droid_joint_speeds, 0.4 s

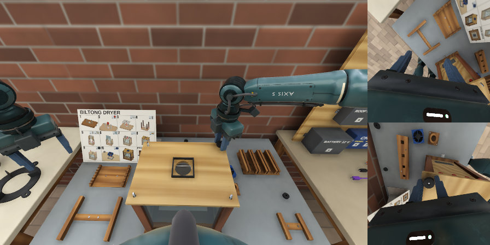R joints 103 33 -111 99 -81 75 -49, 465 -131 319, 0 0 -100, -93 -36 0, 29. L joints 77 82 -72 114 90 -96 73, 376 390 361, 0 0 -100, 64 -76 0, 82. Torso joints 494. Base. Head 0 40. Camera 114 0 711, 77 0 -64, 0 -100 0

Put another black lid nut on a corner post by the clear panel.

[0.00, 0.00, 0.00, 0.00, 0.00, 0.00, 0.00, 0.64, 0.00, 0.00, 0.00, 0.00, 0.00, 0.00, 0.00, 0.25, 0.000, 0.000, 0.000, 0.000, 0.00, 0.00]
